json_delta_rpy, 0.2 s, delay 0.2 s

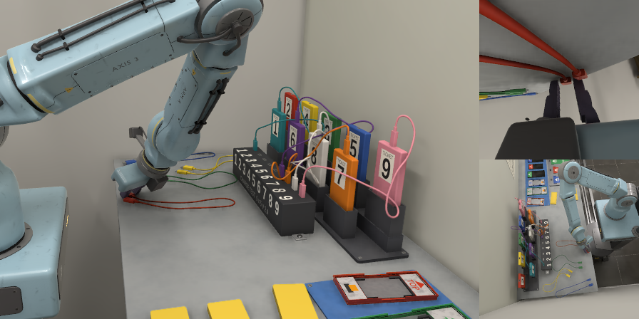R 317 276 815, -37 53 -76, -82 -57 0, 20. Base. Camera 254 -732 1212, 27 91 -31, 96 -27 3

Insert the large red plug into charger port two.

{"arm": {"grip": 0.00}}
